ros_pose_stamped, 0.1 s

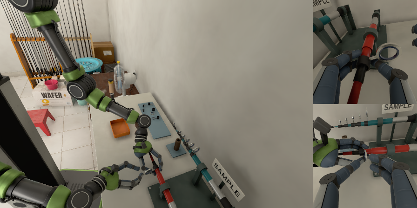R 490 -108 119, 88 37 -28, 39 -92 0, 18, tips 0 -18 145, 12 17 146, -12 17 146. L 572 -70 81, 60 -72 -34, -80 -52 -30, 14, tips 0 16 146, 12 -16 147, -12 -15 147. Base. Camera 512 -446 747, 5 79 -61, 100 0 9
right_pose: {position: {x: 0.4895, y: -0.1079, z: 0.1194}, orientation: {x: -0.786, y: -0.158, z: -0.586, w: 0.119}}
right_gripper: {position: 0.0181}
right_thumb: {thumb_x: 0.0000, thumb_y: -0.0181, thumb_z: 0.1451}
right_index: {index_x: 0.0115, index_y: 0.0171, index_z: 0.1464}
right_middle: {middle_x: -0.0115, middle_y: 0.0171, middle_z: 0.1464}
left_pose: {position: {x: 0.5721, y: -0.0701, z: 0.0814}, orientation: {x: 0.675, y: -0.464, z: 0.552, w: 0.154}}
left_gripper: {position: 0.0137}
left_thumb: {thumb_x: 0.0000, thumb_y: 0.0155, thumb_z: 0.1459}
left_index: {index_x: 0.0115, index_y: -0.0157, index_z: 0.1467}
left_middle: {middle_x: -0.0115, middle_y: -0.0149, middle_z: 0.1467}
base: {forward: 0.0000, left: 0.0000, turn_left: 0.000}

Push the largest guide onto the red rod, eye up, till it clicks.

right_pose: {position: {x: 0.4941, y: -0.1062, z: 0.1142}, orientation: {x: -0.772, y: -0.156, z: -0.604, w: 0.121}}
right_gripper: {position: 0.0187}
right_thumb: {thumb_x: 0.0000, thumb_y: -0.0184, thumb_z: 0.1452}
right_index: {index_x: 0.0115, index_y: 0.0174, index_z: 0.1465}
right_middle: {middle_x: -0.0115, middle_y: 0.0174, middle_z: 0.1465}
left_pose: {position: {x: 0.5727, y: -0.0705, z: 0.0813}, orientation: {x: 0.694, y: -0.448, z: 0.532, w: 0.184}}
left_gripper: {position: 0.0113}
left_thumb: {thumb_x: 0.0000, thumb_y: 0.0138, thumb_z: 0.1453}
left_index: {index_x: 0.0115, index_y: -0.0146, index_z: 0.1463}
left_middle: {middle_x: -0.0115, middle_y: -0.0148, middle_z: 0.1468}
base: {forward: 0.0000, left: -0.0001, turn_left: 0.000}
